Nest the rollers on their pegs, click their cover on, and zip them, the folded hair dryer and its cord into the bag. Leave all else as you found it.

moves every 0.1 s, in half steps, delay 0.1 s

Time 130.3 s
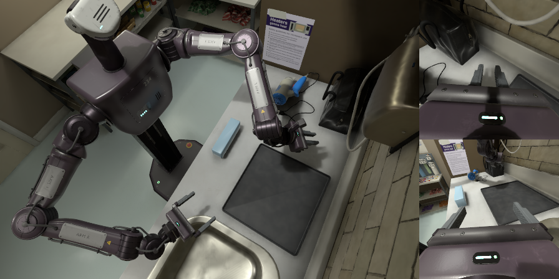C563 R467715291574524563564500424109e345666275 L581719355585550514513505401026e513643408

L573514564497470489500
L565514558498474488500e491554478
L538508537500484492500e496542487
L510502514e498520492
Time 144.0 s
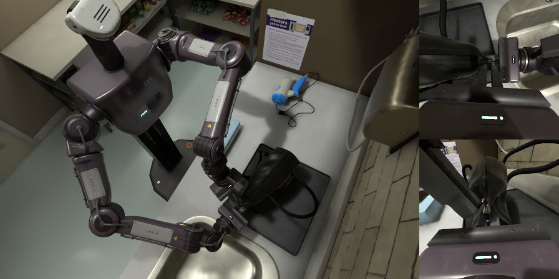C563 R511729300571512569570500428003e390686278 L498718294530587461421500439008e500635388

L513458515
L516458520
L521460523
L524464526
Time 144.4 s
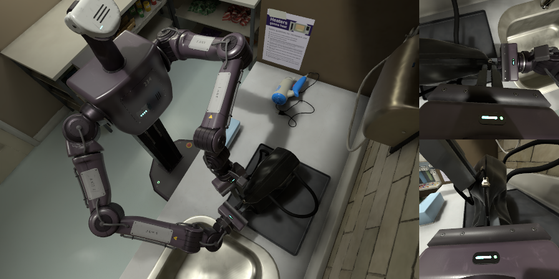C563 R511729300571513569570500428003e390686278 L501711296530587461421500438008e502632391

L528470529
L533476534
L539484540499502498500
L545492547
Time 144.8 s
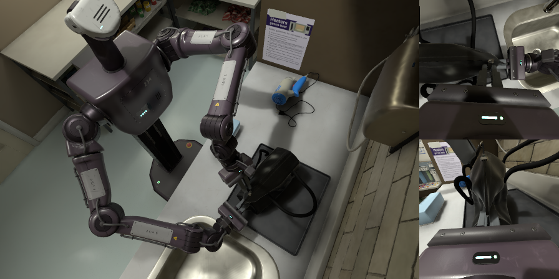C563 R511729300571513569570500428003e390686278 L508705302530587461421500439008e505629399

L548498550500502500500
L548500550500502500500
L548502550500502500500e517502551
L548502550500502500500e515502550
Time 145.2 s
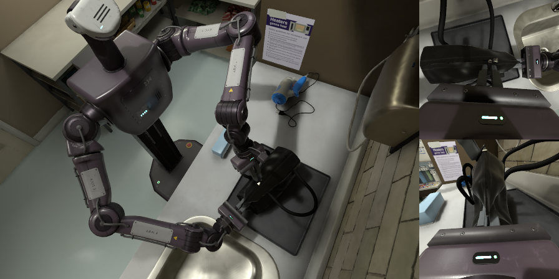C563 R511729300571513569570500428003e390686278 L518705313530587460420500440008e510629410

L548500550e513504550
L548500550500502500500
L548500550
L548502550
